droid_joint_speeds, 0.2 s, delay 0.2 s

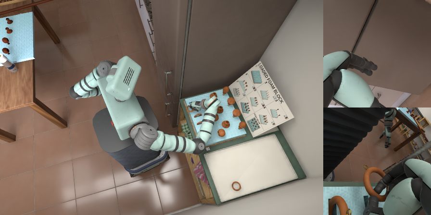R joints 55 39 -47 84 -114 106 68, 437 -105 910, -2 2 -100, -58 81 3, 0, tips 15 29 90, 15 47 91, 5 37 56. L joints -57 17 0 109 6 0 -6, 83 384 692, 17 29 -94, -98 8 -16, 81, tips 13 10 103, 18 -89 104, 3 -90 105. Torso joints 286. Base. Camera 22 -555 2216, 15 39 -91, 90 -43 -3

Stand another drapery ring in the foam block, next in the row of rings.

[-0.04, -0.08, -0.06, -0.21, 0.05, -0.03, -0.19, 1.00, 0.000, 0.000, 0.000, 0.000, 0.000, 0.000, 0.000, 0.000, 0.000, 0.00, 0.00, 0.00, 0.00, 0.00, 0.00, 0.00, 0.00, 0.000, 0.000, 0.000, 0.000, 0.000, 0.000, 0.000, 0.000, 0.000, 0.000, 0.000, 0.000, 0.00]
